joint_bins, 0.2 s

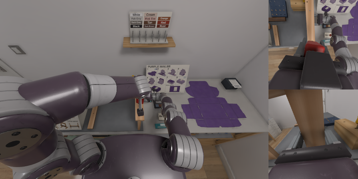R joints 10 116 6 13 -97 -97 -136, 531 -53 122, 1 100 -1, 100 -1 0, 70. L joints -52 -12 19 117 -31 37 62, 329 -46 459, 47 -10 -88, -22 -98 0, 46. Torso joints 851. Base. Head -1 53. Camera 18 -3 919, 60 -1 -80, -2 -100 0

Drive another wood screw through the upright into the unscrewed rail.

128 128 128 128 128 128 128 161 127 129 130 128 126 126 132 98 128 128 128 128 128 128
